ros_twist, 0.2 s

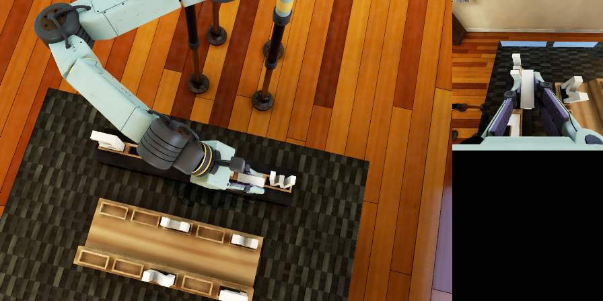R 631 178 876, -3 71 -71, 100 4 0, 17. Base. Camera 784 156 1745, -23 -6 -97, -27 96 1

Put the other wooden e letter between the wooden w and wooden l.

twist: {linear: {x: -0.070, y: -0.001, z: -0.029}, angular: {x: 0.00, y: 0.00, z: 0.00}}
gripper: {position: 0.000}
cmd_vel: {linear: {x: 0.000, y: 0.000}, angular: {z: 0.00}}
